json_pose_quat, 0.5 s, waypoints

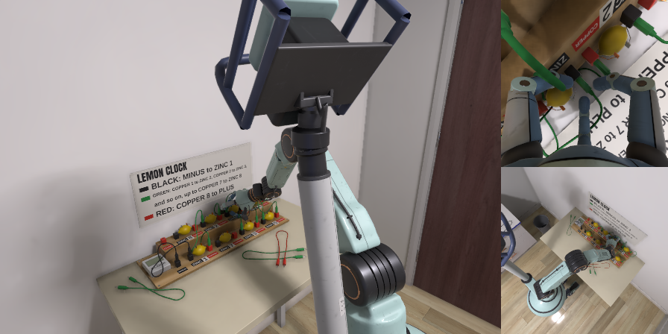R 658 -91 97, 77 33 -54, 45 31 84, 32, tips 0 -27 133, 19 11 132, -20 11 132. Base. Camera -300 563 697, 72 -60 -34, -65 -76 -4
{"arm": {"position": [0.658, -0.091, 0.097], "rotation": [0.283, 0.443, 0.758, 0.386], "gripper": 0.032, "thumb": [0.000, -0.027, 0.133], "index": [0.019, 0.011, 0.132], "middle": [-0.020, 0.011, 0.132]}, "base": [0.000, 0.000, 0.000]}

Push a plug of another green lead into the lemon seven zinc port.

{"arm": {"position": [0.581, -0.112, 0.139], "rotation": [0.248, 0.440, 0.782, 0.366], "gripper": 0.029, "thumb": [0.000, -0.023, 0.133], "index": [0.020, 0.011, 0.132]}}
